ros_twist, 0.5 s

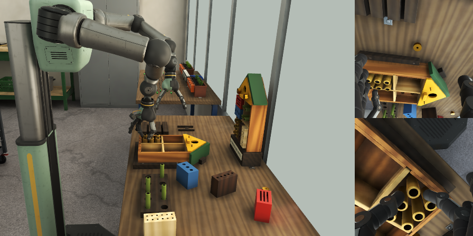R 373 5 97, -6 5 -100, -72 69 8, 26, tips 0 -23 145, 23 80 144, 0 21 146, -23 80 144. L 504 199 181, 2 -31 -95, 100 6 0, 126, tips 0 75 145, 23 -74 147, 0 -74 147, -23 -74 147. Base. Camera 380 -1327 659, 10 94 -33, 100 -9 4

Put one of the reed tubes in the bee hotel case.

right_twist: {linear: {x: 0.047, y: -0.167, z: 0.053}, angular: {x: 0.00, y: 0.00, z: -0.08}}
right_gripper: {position: 0.029}
right_thumb: {thumb_x: 0.000, thumb_y: -0.002, thumb_z: 0.000}
right_index: {index_x: 0.000, index_y: 0.028, index_z: -0.020}
right_middle: {middle_x: 0.000, middle_y: 0.002, middle_z: 0.000}
right_ring: {ring_x: 0.000, ring_y: 0.025, ring_z: -0.016}
left_twist: {linear: {x: 0.000, y: 0.000, z: 0.000}, angular: {x: 0.00, y: 0.00, z: 0.00}}
left_gripper: {position: 0.126}
left_thumb: {thumb_x: 0.000, thumb_y: 0.000, thumb_z: 0.000}
left_index: {index_x: 0.000, index_y: 0.000, index_z: 0.000}
left_middle: {middle_x: 0.000, middle_y: 0.000, middle_z: 0.000}
left_ring: {ring_x: 0.000, ring_y: 0.000, ring_z: 0.000}
cmd_vel: {linear: {x: 0.000, y: 0.000}, angular: {z: 0.000}}
